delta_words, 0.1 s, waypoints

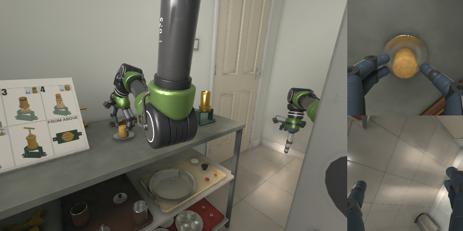R 581 369 765, 14 89 43, 35 -45 82, 126, tips 0 -75 146, 12 74 147, -12 74 147. L -227 260 670, 0 100 0, -86 0 51, 50, tips 0 34 145, 12 -33 146, -12 -33 147. Base. Camera 1093, 0 30 95, 100 0 0

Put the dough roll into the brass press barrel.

R right 0 tipaway 0i500500500m500500500 L down 2 tipaway 0 close 19t500490500i500509500m500510500 B500499500
